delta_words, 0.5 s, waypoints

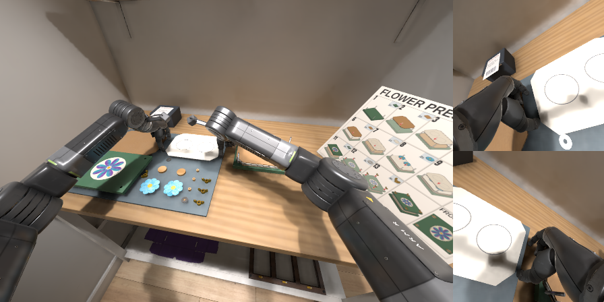R -9 406 478, -6 100 3, 29 -1 96, 40, tips 15 9 124, 15 84 125, 6 44 74, -10 40 66, -21 39 60. L -263 405 522, 7 100 1, -5 1 -100, 39, tips 15 -10 125, 15 -84 125, 6 -44 74, -10 -40 66, -21 -39 60. Base. Head 0 30. Camera 433, 0 65 76, 100 0 0

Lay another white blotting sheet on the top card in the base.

R left 13 up 1 away 3 tipaway 0 close 1t500500500i500500500m500500499r500500499l500500500 L right 10 near 1 tipaway 0 open 1t501501500i500500500m500500499r500500500l500500500 B500500500
